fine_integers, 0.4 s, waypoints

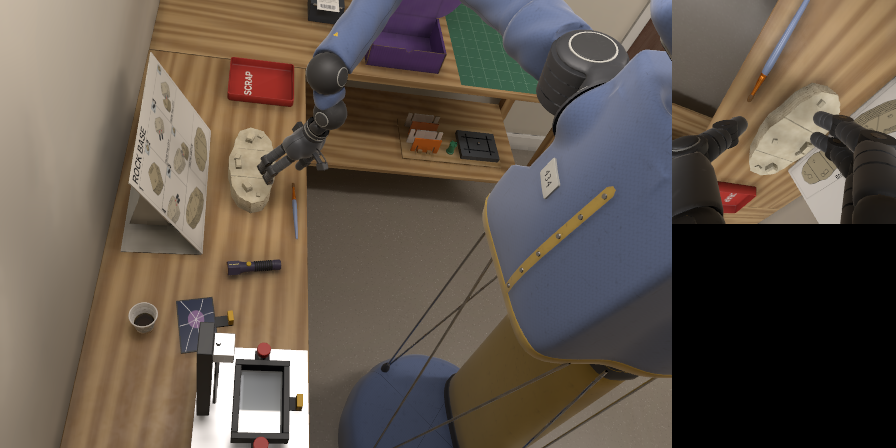R 549 -456 100, 29 -14 -94, 83 52 18, 85, tips 0 -60 177, 15 48 177, -15 48 177. Base. Camera 721 578 1290, -20 -58 -79, -98 8 18
54899,-45556,9963,13923,24391,307,8542,0,-6021,17679,1517,4765,17725,-1517,4775,17723,0,0,0

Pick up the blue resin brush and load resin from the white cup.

52137,-39012,8409,19815,22851,232,5324,0,-4391,16979,1517,2850,15947,-1517,2863,15945,-4,8,4
